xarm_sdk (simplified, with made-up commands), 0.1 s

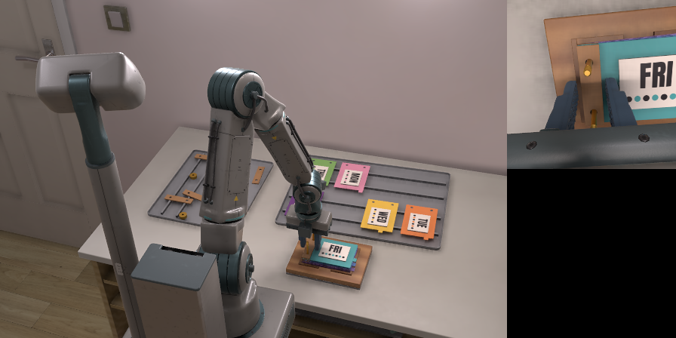R 376 -116 56, 14 1 -99, -4 -100 -2, 29. Base. Camera -898 -452 1285, 75 28 -59, 31 -95 -6
arm.set_servo_cartesian([375.8, -115.6, 56.3, -179.0, -8.2, -2.5])
arm.set_gripper_position(222)
base.move(0.0, 0.0, 0.0)

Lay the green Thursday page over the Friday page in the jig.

arm.set_servo_cartesian([375.8, -115.6, 62.2, -178.8, -8.4, -2.6])
arm.set_gripper_position(284)
